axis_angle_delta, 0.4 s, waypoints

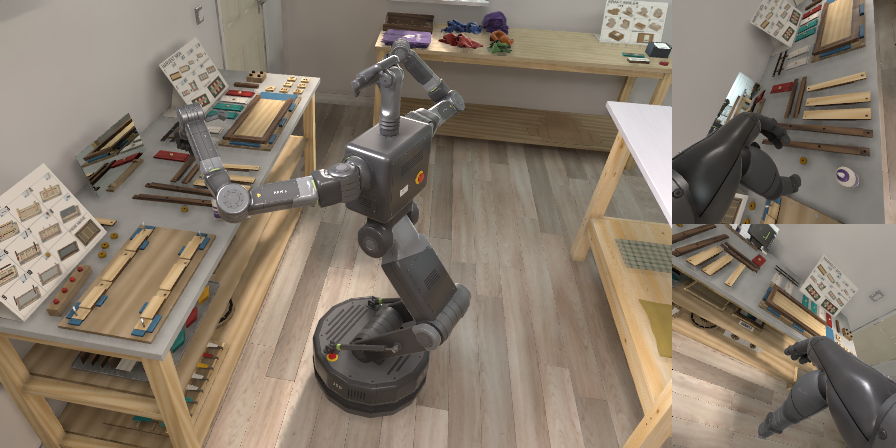R 329 -397 274, 0 0 -100, 95 30 0, 96, tips 15 -12 123, 21 106 124, 4 106 125, -13 107 122, -28 104 102. L 537 349 257, -1 1 -100, -90 43 1, 46, tips 15 -16 124, 24 -77 125, 7 -77 125, -10 -40 66, -21 -39 60. Base. Camera -699 1248 1119, 46 -64 -62, -80 -59 1

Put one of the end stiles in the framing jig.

right position: 0.0 0.0 0.0; thumb: 0.0 0.0 0.0; index: 0.0 0.0 0.0; middle: 0.0 0.0 0.0; ring: 0.0 0.0 0.0; little: 0.0 0.0 0.0
left position: 6.8 -11.8 -6.6; rotation: -0.03 -0.02 -1.00 20.5; gripper: 4.6; thumb: 0.0 -0.1 0.0; ring: -0.1 0.0 0.0; little: 0.0 0.0 0.0
base: 0.0 0.0 0.0
